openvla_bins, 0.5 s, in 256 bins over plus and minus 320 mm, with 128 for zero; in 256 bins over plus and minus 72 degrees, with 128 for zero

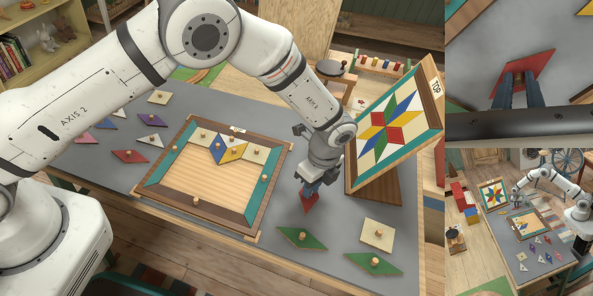R 226 109 789, -1 69 72, 81 -42 41, 16. Camera 680, 1 -69 -72

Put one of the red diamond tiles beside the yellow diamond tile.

128 128 128 128 128 128 24
